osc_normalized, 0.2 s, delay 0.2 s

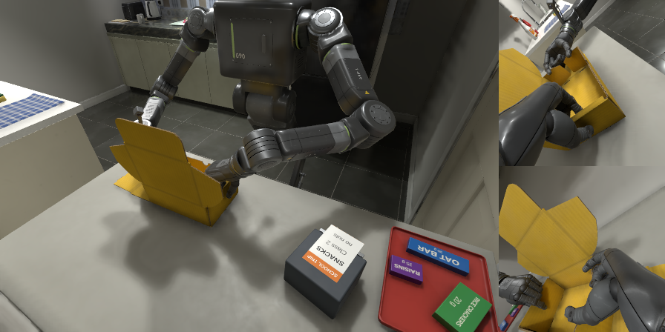R 472 -81 81, 1 99 -14, 100 -1 0, 45, tips 16 7 124, 14 90 124, 6 44 74, -10 40 66, -21 39 59. L 457 115 52, 2 -10 -100, -2 100 -10, 4, tips 17 -31 125, 16 -55 124, 7 -46 60, -11 -43 56, -22 -42 51. Base. Camera 861 433 537, -68 -39 -62, -48 88 -3

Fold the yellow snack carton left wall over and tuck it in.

[0.000, 0.000, 0.000, 0.000, 0.000, 0.000, 0.07, 0.000, 0.000, 0.000, 0.000, 0.000, 0.000, 0.000, 0.000, 0.000, 0.000, 0.000, 0.000, 0.000, 0.000, 0.000, 0.001, 0.002, -0.006, 0.081, -0.003, -0.002, 1.00, 0.000, 0.000, 0.000, 0.000, 0.000, 0.000, 0.000, 0.000, 0.000, 0.000, 0.000, 0.000, 0.000, 0.000, 0.000, 0.000, 0.000, 0.000]
